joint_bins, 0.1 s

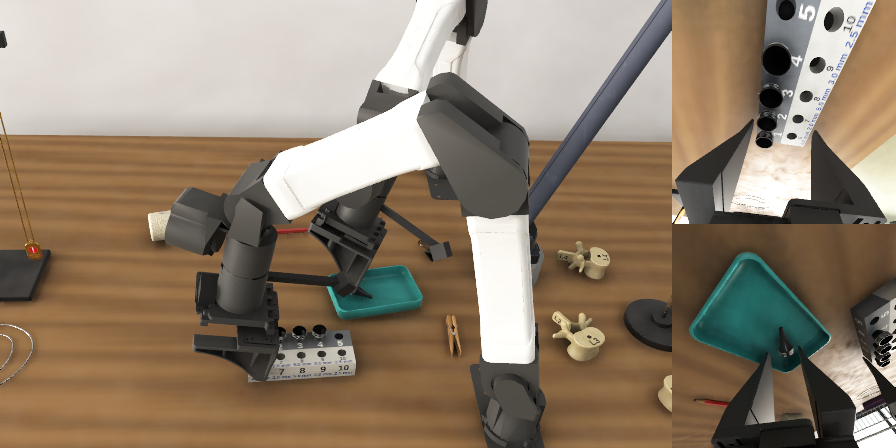R joints 63 21 101 43 104 80, 244 65 28, 33 10 -94, 29 94 20, 36. L joints 15 15 109 46 94 21, 376 212 25, 19 2 -98, -12 99 0, 75. Camera 321 825 685, -4 -81 -59, -100 1 5

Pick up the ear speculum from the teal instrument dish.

128 128 128 127 128 128 123 128 128 128 128 128 128 255
